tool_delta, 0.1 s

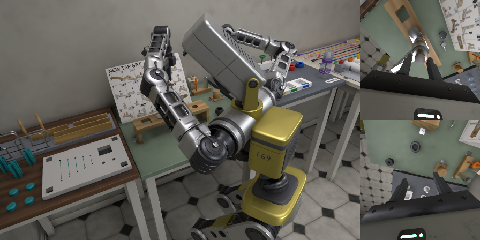R 191 544 1190, 0 100 0, -78 0 62, 65. L -97 486 1038, 0 100 2, 35 -2 94, 38. Base. Camera 1535, -5 56 83, 100 8 0

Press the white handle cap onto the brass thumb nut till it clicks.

R500500500 L496495485500500504502 B500500500
